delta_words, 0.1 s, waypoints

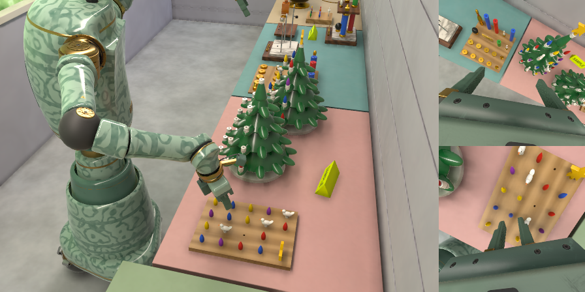R 12 802 837, 29 95 14, 42 1 -91, 26. L 100 497 1592, 50 87 -1, 0 -1 -100, 110. Base. Camera 901, 0 59 81, 100 1 0

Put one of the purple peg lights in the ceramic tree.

R left 14 down 16 near 72 cw 21 L right 1 down 1 tipaway 0 B500500500
